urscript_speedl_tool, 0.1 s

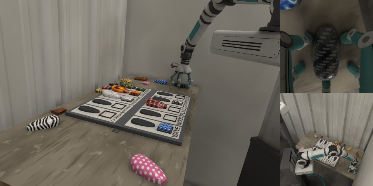R 321 315 1253, 0 100 0, 99 0 -15, 89, tips 0 -52 147, 50 -16 147, 30 42 146, -31 42 147, -49 -16 147. Base. Camera 330, 3 31 95, 100 -9 0

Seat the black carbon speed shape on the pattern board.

speedl(in_tool([0.000, 0.000, 0.000, 0.00, 0.00, 0.00]), a=5)
rq_move(130)
set_thumb([0.000, 0.037, 0.000])
set_index([-0.030, 0.010, 0.000])
set_middle([-0.020, -0.030, 0.001])
set_ring([0.021, -0.030, 0.000])
set_little([0.036, 0.015, 0.000])
set_base([0.000, 0.000, 0.00])
